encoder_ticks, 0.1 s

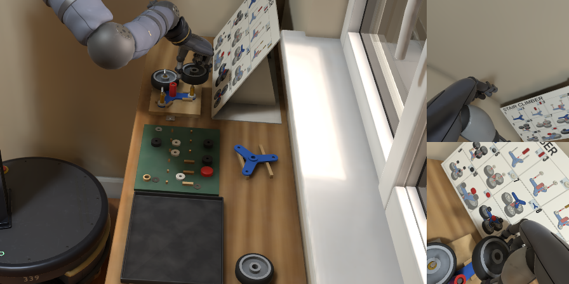R joints 47 51 -80 111 24 -55 60, 492 -171 862, 0 0 -100, 97 26 0, 50, tips 15 3 125, 15 91 126, 6 45 62, -10 43 56, -22 42 51. L joints 87 -7 -36 71 26 -115 41, 610 -23 1314, 0 0 -100, -100 0 0, 96, tips 15 12 123, 21 -106 124, 4 -106 125, -13 -107 122, -28 -104 102. Torso joints 784. Camera 111 -1605 1815, 24 74 -63, 97 -24 8
2584,2623,1139,3306,2326,1423,2726,50,15,3,125,15,91,126,6,45,62,-10,43,56,-22,42,51,3037,1972,1635,2861,2341,738,2515,96,15,12,123,21,-106,124,4,-106,125,-13,-107,122,-28,-104,102,784

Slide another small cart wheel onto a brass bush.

2566,2617,1137,3288,2306,1440,2731,35,16,25,124,16,69,125,6,45,62,-10,44,55,-22,42,51,3037,1972,1635,2862,2341,738,2515,96,15,12,123,21,-106,124,4,-106,125,-13,-107,122,-28,-104,102,784
